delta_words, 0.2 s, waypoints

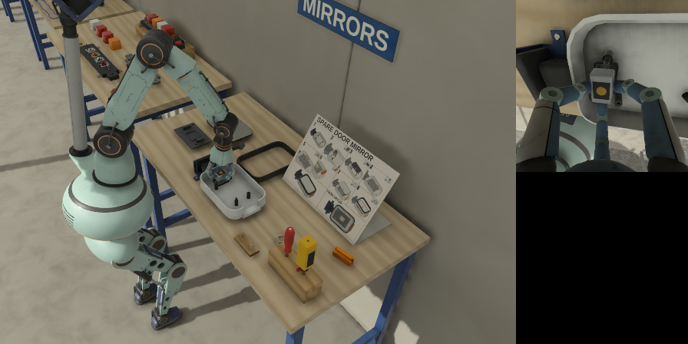R -125 1175 1348, -14 99 10, 10 11 -99, 31, tips 0 -25 147, 22 13 147, -18 10 146. Base. Camera 1241, 2 65 76, 100 -2 0

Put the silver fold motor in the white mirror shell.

R down 4 near 1 tipright 1 close 15t501510496i489488493m504497498 B500500500
